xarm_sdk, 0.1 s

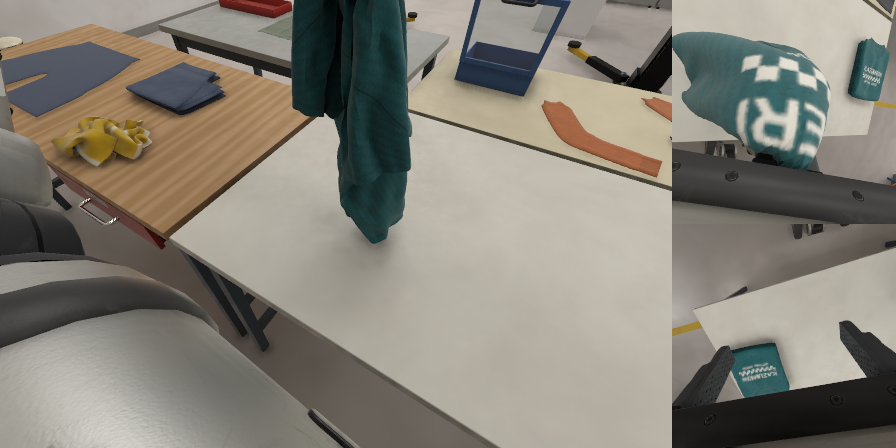R 270 -340 1368, 0 0 -100, 0 100 0, 110. L 441 267 1294, 35 -42 -84, -3 -90 44, 8. Base. Head 35 50. Camera 103 44 1350, 53 37 -77, 57 -82 0
right.set_servo_cartesian([269.7, -340.1, 1367.9, -179.8, 0.0, 180.0])
right.set_gripper_position(850)
left.set_servo_cartesian([440.8, 266.7, 1293.6, 152.5, -19.1, 8.0])
left.set_gripper_position(61)
base.move(0.0, 0.0, 0.0)
head.move(35.0, 50.0)

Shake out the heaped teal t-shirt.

right.set_servo_cartesian([269.4, -340.1, 1368.0, -179.9, 0.0, 180.0])
left.set_servo_cartesian([452.7, 240.8, 1336.9, 147.2, -21.5, 9.8])
left.set_gripper_position(42)
base.move(-0.1, 0.0, 0.0)
